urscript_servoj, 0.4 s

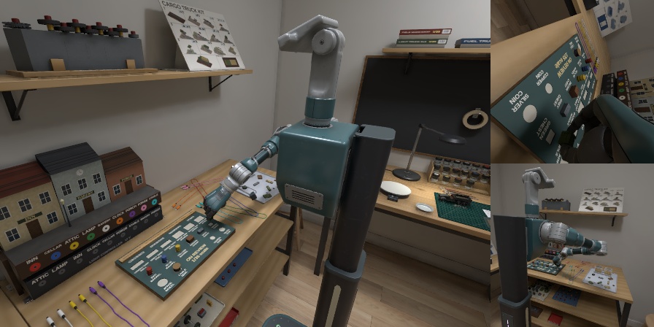R joints 66 45 -102 119 31 -35 -1, 439 6 62, 47 0 -88, 1 100 0, 7, tips 15 31 124, 16 61 125, 6 45 64, -10 42 57, -22 41 52. Torso joints 746. Base. Camera -118 651 680, 48 -78 -40, -85 -53 2
servoj([1.1476, 0.7908, -1.7800, 2.0827, 0.5459, -0.6067, -0.0236])
rq_move(236)
set_thumb([0.015, 0.031, 0.124])
set_index([0.016, 0.061, 0.125])
set_middle([0.006, 0.045, 0.064])
set_ring([-0.010, 0.042, 0.057])
set_little([-0.022, 0.041, 0.052])
set_torso([0.746])
set_base([0.000, 0.000, 0.0000])

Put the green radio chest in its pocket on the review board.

servoj([1.1197, 0.7812, -1.7797, 2.0610, 0.5207, -0.5893, -0.0241])
rq_move(255)
set_thumb([0.016, 0.038, 0.123])
set_index([0.016, 0.054, 0.123])
set_ring([-0.010, 0.042, 0.056])
set_little([-0.021, 0.041, 0.052])
set_base([0.000, 0.000, -0.0001])
